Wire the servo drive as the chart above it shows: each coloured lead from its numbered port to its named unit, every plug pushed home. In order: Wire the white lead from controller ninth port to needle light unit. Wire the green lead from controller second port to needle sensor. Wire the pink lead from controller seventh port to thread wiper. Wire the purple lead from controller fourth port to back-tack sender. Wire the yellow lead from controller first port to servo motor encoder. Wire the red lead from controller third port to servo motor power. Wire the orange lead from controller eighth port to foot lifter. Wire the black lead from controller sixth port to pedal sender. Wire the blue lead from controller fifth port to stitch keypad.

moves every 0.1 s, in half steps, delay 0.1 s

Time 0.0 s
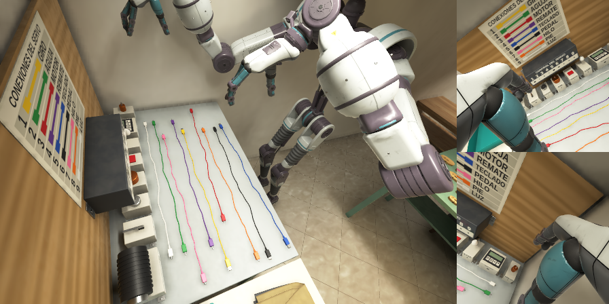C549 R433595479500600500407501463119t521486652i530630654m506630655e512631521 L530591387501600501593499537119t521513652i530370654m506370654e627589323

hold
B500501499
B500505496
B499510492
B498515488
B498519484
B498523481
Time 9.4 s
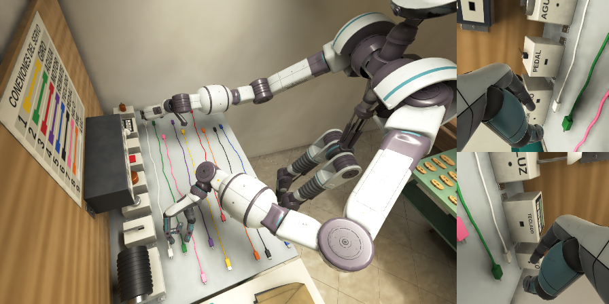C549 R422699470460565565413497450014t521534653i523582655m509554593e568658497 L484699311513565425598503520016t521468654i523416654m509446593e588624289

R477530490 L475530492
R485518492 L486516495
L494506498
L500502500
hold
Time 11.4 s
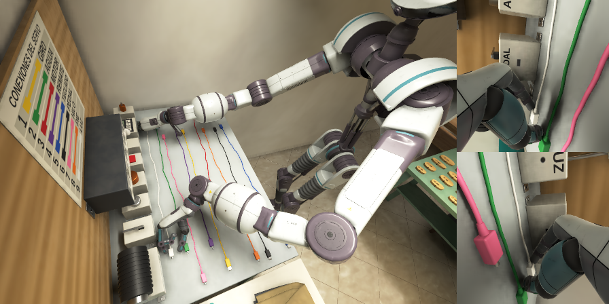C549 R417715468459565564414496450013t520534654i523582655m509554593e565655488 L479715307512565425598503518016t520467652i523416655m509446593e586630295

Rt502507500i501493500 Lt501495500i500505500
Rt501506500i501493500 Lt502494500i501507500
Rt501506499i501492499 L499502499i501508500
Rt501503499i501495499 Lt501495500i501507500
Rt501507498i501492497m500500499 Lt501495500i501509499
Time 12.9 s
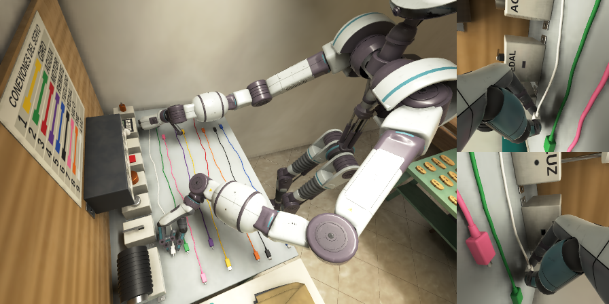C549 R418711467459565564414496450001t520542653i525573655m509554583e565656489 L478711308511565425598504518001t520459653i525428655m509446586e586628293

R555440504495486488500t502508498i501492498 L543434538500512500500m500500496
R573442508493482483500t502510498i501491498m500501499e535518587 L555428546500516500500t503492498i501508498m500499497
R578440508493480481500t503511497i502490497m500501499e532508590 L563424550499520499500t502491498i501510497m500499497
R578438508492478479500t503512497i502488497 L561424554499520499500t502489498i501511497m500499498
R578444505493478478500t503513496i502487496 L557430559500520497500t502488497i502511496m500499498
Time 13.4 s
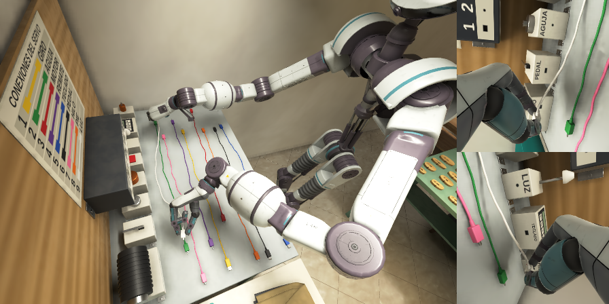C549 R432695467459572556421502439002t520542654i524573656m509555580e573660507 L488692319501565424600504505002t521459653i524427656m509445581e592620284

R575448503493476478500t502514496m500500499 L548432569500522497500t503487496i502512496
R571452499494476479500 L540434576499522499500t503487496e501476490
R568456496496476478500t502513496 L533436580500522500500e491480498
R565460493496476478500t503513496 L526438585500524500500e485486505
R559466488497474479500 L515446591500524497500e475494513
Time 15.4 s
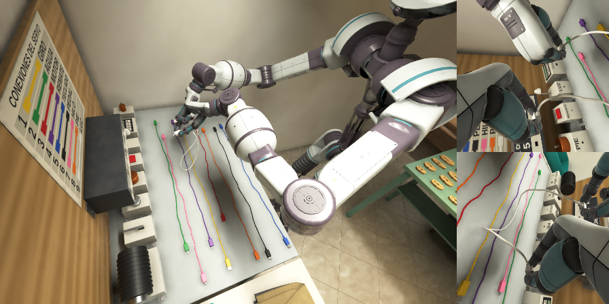C549 R465681444443582507504512401002t520542653i524573656m509556578e578655530 L470657407441565452565503424002t521458653i524428655m509444579e563612308

R439550467483474519500 L403524531503530500500e479490527
R430554465483474519500 L399528517503528500500e479488524
R423558466483474519500 L397530505501528501500e479484524
R422556468484476518500 L403526497501526501500e479480524
R430552473488484513500 L417524491503518500500e482482524
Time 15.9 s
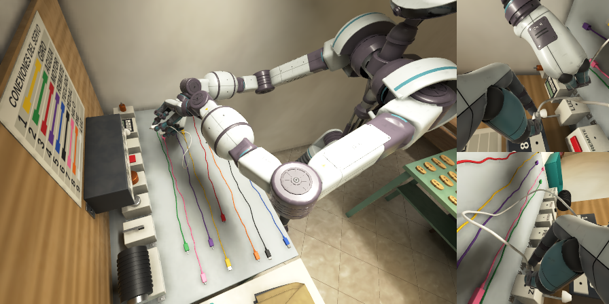C549 R448693434432571481527500404002t520542653i524573656m509556578e574657518 L444663416431565468545503411002t521459653i524428655m509444579e556608317

R442546475492492509500 L433520486503512500500e484486524
R452538482 L448518483t503487496e488490519
R462528485 L459512483501502501500e490494515
R474522490 L474512487t503488497i501510497e494498510
R484514494 L484506491t503492498i501506498
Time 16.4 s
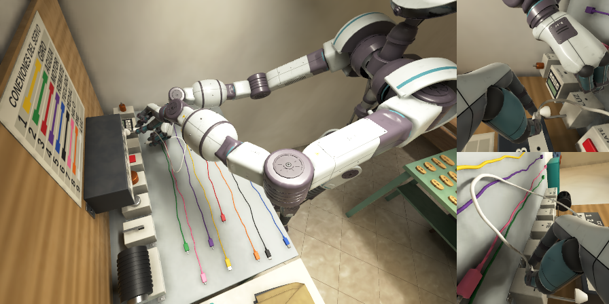C549 R433704428430565470535495406002t520542653i524573656m509556578e564653500 L427668414428565475536504407002t521459653i524428655m509444579e552605323

Rt504512497i502489496 L493498496t502494499i500505499m500500501
Rt504511497i501490496 Lt502493498
Rt503507498i500494498 Lm500501502
Rm500500501 L500500500i501506498
R499500499m500500502
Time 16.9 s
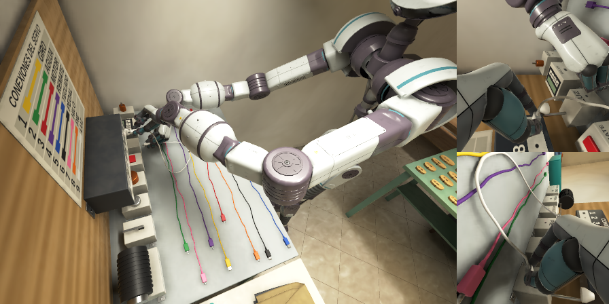C549 R432706427429565471535496406002t521541654i524573655m509556578e563652498 L425668412428565475536504407002t522458653i524426656m509444580e551605324

R499500499500498500500
L500502500
L500502500
hold
Rm500500501
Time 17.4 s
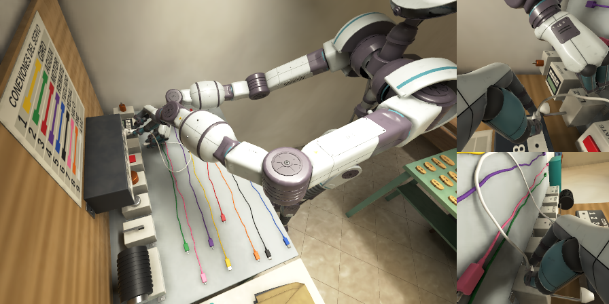C549 R431706427430565470536496407003t522541653i524573655m509556580e562651497 L425669412428565475536504407002t522459653i524427655m509445581e551605324

hold
hold
R500502500500496500500 L499500499500506500500
R497502500500492500500 L497498497501512499500
R494500500500488500500 L494498495501516496500i501507498m500500501
R494500500501486499500 L494496495501518496500
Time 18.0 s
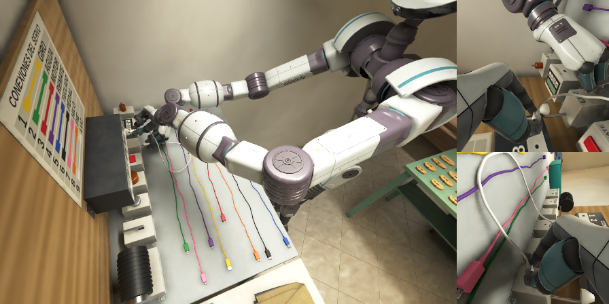C549 R431706427431564468539496408003t522542653i524573655m509556581e561650496 L425669412427565479531504405002t522459653i524427655m509445581e551603323

R493500499501488499500 L491500495500514497500t501492498i501508498m500499500
R490500496500492500500 L490500494501508499500t501491498i501509498m500499499
R488502495 L488500495i501508498m500499498
R488500495 L488498495t501494498i501506498m500500499
Rt500507498 L493500499t501493498i501507498
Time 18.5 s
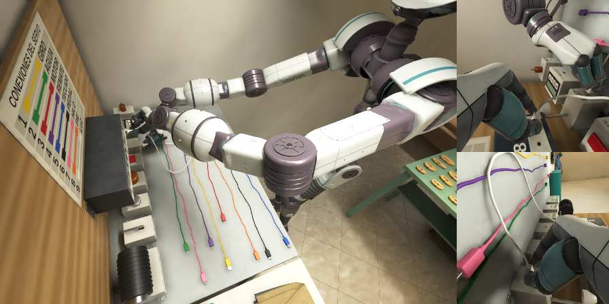C549 R429706426433564462546496411002t522542653i524574655m509556581e556644491 L422668411426566486523505403002t522458653i524427656m509444580e549593324

Rt500508498i501491498 Lt501492498i501508498
Rt500509498i502490497m500500499 Lt501491498i501509498
Rt501510498i502489497 Lt501489497i502510497m500500499
Rt501512497i502488496m500500498 Lt501488497i502512496
hold
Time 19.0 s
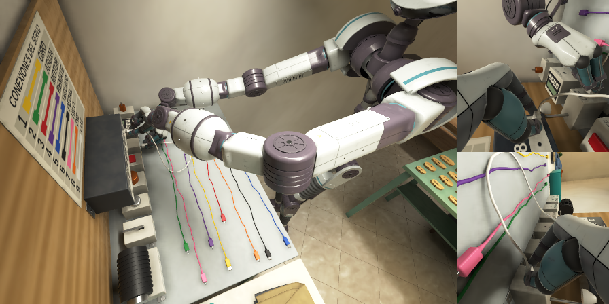C549 R429706426433565463546496411002t522541654i524573655m509556580e555643490 L422668411426566486523505403002t522458653i524427656m509444580e548592325

Rt501514496i502487496 Li502512496
hold
hold
hold
hold
R496502496501502499500t501516495i502484495 L493502499500496500500t501484495i502514495
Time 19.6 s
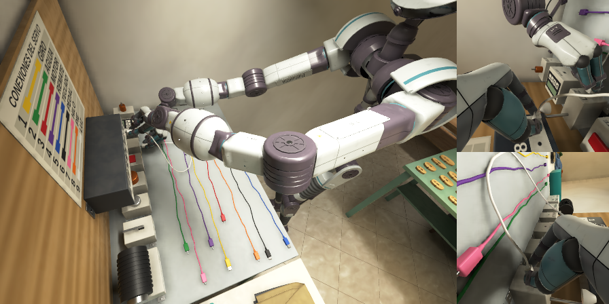C549 R429706426433565463546496411002t522542654i525573655m509556579e555643490 L422668411426566486523505403002t522458653i525428655m509444579e548592325

R491502495501504499500t501523492i503478491 L490502499500494500500t502478492i503521492
R490502494t502524492i504477491 L489504498500494500500t502477492i503522492
R487502494500502500500 L487504497
R487504494t502523492 L484506494
R485506492 L483506493
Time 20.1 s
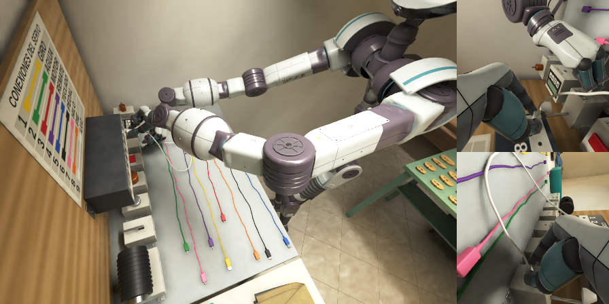C549 R428706426433565464544496410001t522542653i526572655m509556579e554642489 L421668411427566483526504404001t522458653i524428655m509444579e548594326

R484508491 L483508493
R484506491 L481508491
R484506491
hold
hold
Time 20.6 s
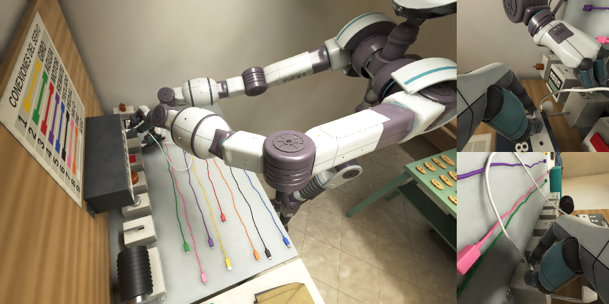C549 R427706426433565465544496410000t522543653i527572655m509556579e553640487 L420668411427566484526505404001t523457653i524427655m509444579e548593327

hold
Lt500479493i504524491
hold
hold
L482510490497502503500
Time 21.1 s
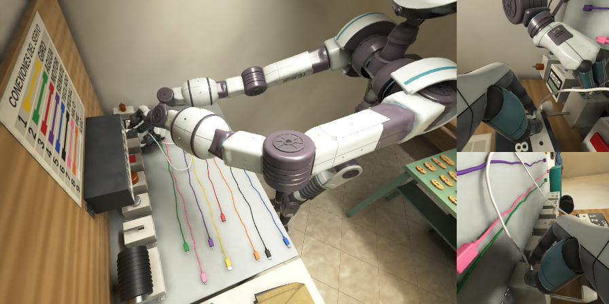C549 R426706425433565465544496410000t522543653i527572656m509556579e552639486 L420668411427566484526505404001t523457653i524427655m509444579e547593327

L484512488498504506500
L485512490498504506500
L487510491499504504500
L487510491499506504500
L487510491499504504500
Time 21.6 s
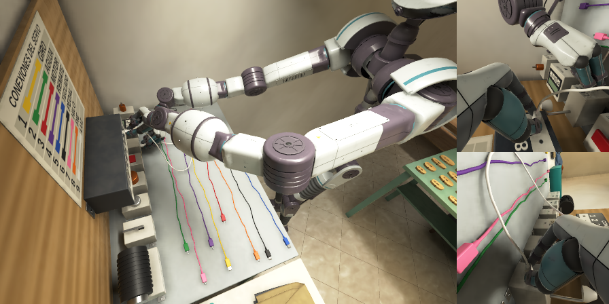C549 R426706425433565465544496410000t522543653i527572656m509556579e552639486 L420668411424563485522504403001t523457653i524428655m509444579e548594326

hold
hold
R487508494
R485508492500502497500
R484508491
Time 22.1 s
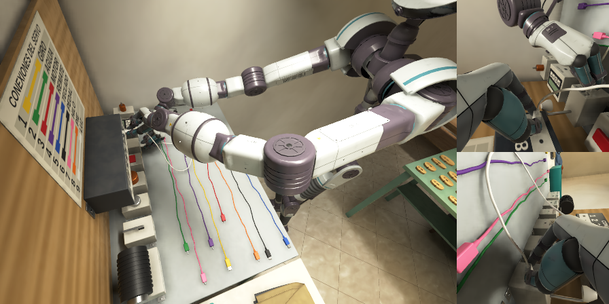C549 R426706425433565465544496410000t522543653i527573656m509556579e552639486 L420668411423562486521504402001t523457653i524427655m509444579e548595325

R482508490
hold
hold
R487508494t501516495i501481494 L487508494t501484495i503518494
R493506496t500506498i499494498 L490508494t500494498i501506498
